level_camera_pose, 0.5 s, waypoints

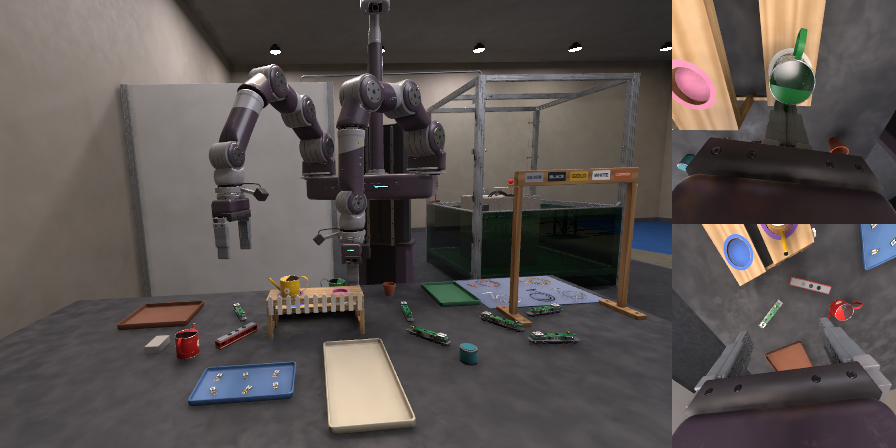R -251 156 764, 1 100 0, -20 1 -98, 94. L 37 278 815, 0 100 -1, 12 1 99, 5. Base. Camera 352, 0 13 99, 100 3 0
R437539441501600500480501402094 L509569454500600499512501599005 B500500500

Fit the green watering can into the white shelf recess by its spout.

L510572454500600499512501599000
